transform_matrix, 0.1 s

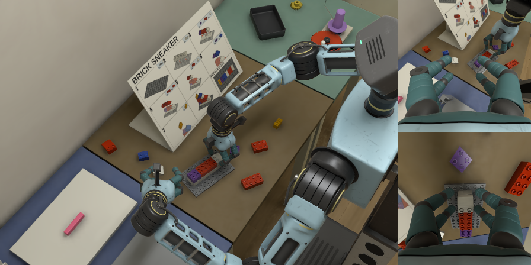R 421 109 53, 0 1 -100, -96 28 0, 36, tips 19 -26 131, 19 26 131, -19 26 131, -19 -26 131. L 457 338 209, 41 -71 -57, -86 -50 1, 44, tips 19 30 131, 19 -30 131, -19 -31 131, -19 30 131. Base. Camera -39 832 1446, 34 -45 -83, -82 -58 -2
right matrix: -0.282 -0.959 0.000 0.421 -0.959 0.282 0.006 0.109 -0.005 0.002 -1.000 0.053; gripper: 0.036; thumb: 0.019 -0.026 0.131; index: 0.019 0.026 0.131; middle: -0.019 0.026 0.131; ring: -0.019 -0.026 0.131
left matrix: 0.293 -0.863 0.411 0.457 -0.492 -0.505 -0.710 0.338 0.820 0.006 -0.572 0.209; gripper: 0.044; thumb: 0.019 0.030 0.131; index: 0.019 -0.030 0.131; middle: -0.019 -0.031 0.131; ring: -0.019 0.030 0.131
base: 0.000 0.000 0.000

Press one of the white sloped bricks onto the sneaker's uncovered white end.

right matrix: -0.282 -0.959 -0.001 0.420 -0.959 0.282 0.005 0.110 -0.005 0.002 -1.000 0.069; gripper: 0.012; thumb: 0.019 -0.014 0.131; index: 0.019 0.015 0.131; middle: -0.019 0.015 0.131; ring: -0.019 -0.014 0.131
left matrix: 0.293 -0.863 0.411 0.457 -0.492 -0.505 -0.709 0.338 0.820 0.006 -0.573 0.209; gripper: 0.045; index: 0.019 -0.031 0.131; middle: -0.019 -0.030 0.131
